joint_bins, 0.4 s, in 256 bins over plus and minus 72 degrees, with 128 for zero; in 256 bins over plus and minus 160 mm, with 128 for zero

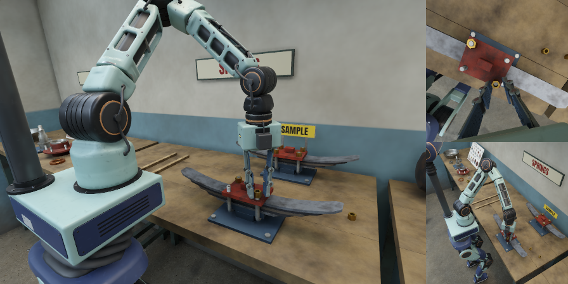R joints -9 40 -69 128 53 49 45, 278 -272 128, 0 0 -100, 64 -77 0, 30. Torso joints 380. Base. Camera -233 -484 431, 79 54 -29, 55 -83 -6

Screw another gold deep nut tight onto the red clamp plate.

140 114 146 128 109 117 59 56 128 128 128 128
